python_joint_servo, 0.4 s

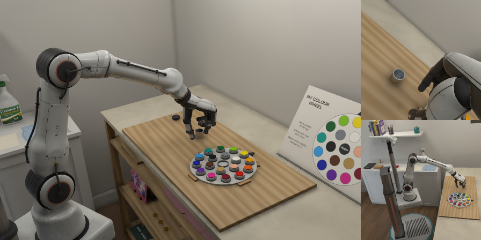R joints 13 11 106 -18 31 6, 665 -138 85, -1 -1 -100, 94 -34 -1, 26, tips 21 33 177, 22 100 178, 9 61 104, -14 57 92, -30 55 84. Torso joints 401. Base. Camera -442 -905 805, 71 55 -44, 58 -81 -7
arm.servo_j([0.228, 0.188, 1.858, -0.319, 0.543, 0.113])
arm.gripper.move(0.026)
arm.move_thumb(0.021, 0.033, 0.177)
arm.move_index(0.022, 0.100, 0.178)
arm.move_middle(0.009, 0.061, 0.104)
arm.move_ring(-0.014, 0.057, 0.092)
arm.move_little(-0.030, 0.055, 0.084)
torso.move(0.401)
base.move(0.000, 0.000, 0.000)

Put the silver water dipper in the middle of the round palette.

arm.servo_j([0.161, 0.330, 1.680, -0.212, 0.560, -0.037])
arm.move_index(0.021, 0.099, 0.178)
arm.move_middle(0.009, 0.062, 0.105)
arm.move_ring(-0.014, 0.057, 0.094)
arm.move_little(-0.030, 0.056, 0.084)
